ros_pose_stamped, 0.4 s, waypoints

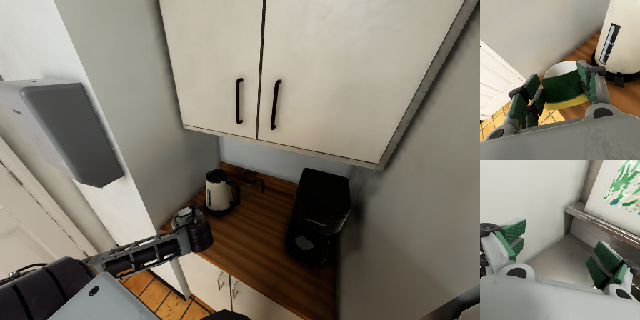R 452 -519 464, 72 60 -35, 58 -80 -17, 112. L 410 457 158, 44 73 -52, 86 -51 0, 67. Camera 103 41 724, 76 40 -52, 46 -89 0
right_pose: {position: {x: 0.4518, y: -0.5194, z: 0.4638}, orientation: {x: -0.796, y: -0.208, z: -0.514, w: 0.243}}
right_gripper: {position: 0.1119}
left_pose: {position: {x: 0.4095, y: 0.4573, z: 0.1581}, orientation: {x: -0.758, y: -0.432, z: -0.425, w: 0.242}}
left_gripper: {position: 0.0672}

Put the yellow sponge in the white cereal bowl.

right_pose: {position: {x: 0.4517, y: -0.5195, z: 0.4638}, orientation: {x: -0.796, y: -0.208, z: -0.514, w: 0.243}}
left_pose: {position: {x: 0.4120, y: 0.4612, z: 0.1553}, orientation: {x: -0.757, y: -0.433, z: -0.424, w: 0.245}}
left_gripper: {position: 0.0662}
